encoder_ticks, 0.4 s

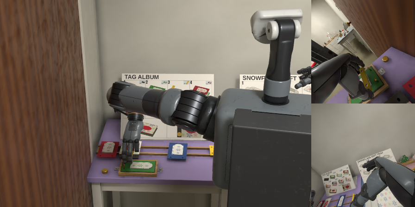R joints 18 45 8 127 -111 69 -113, 490 -93 1213, 12 86 -50, 99 -15 -1, 96, tips 17 -13 122, 29 106 123, 6 107 125, -18 107 121. L joints 50 73 -77 51 -80 102 -9, 427 519 864, -3 -2 -100, 99 11 -3, 75, tips 17 -2 123, 28 -93 125, 6 -93 125, -14 -42 57. Torso joints 700. Base. Camera -1015 39 1787, 88 23 -42, 25 -97 -1
2249,2558,2135,3497,788,2834,768,96,17,-13,122,29,106,123,6,107,125,-18,107,121,2619,2876,1167,2624,1140,3204,1951,75,17,-2,123,28,-93,125,6,-93,125,-14,-42,57,700,0,0,2048

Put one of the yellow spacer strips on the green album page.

2249,2558,2136,3496,789,2834,766,96,17,-13,122,29,106,124,6,107,125,-18,107,121,2596,2888,1172,2600,1163,3199,1953,60,18,-12,124,28,-87,126,6,-88,125,-14,-43,57,700,0,0,2048
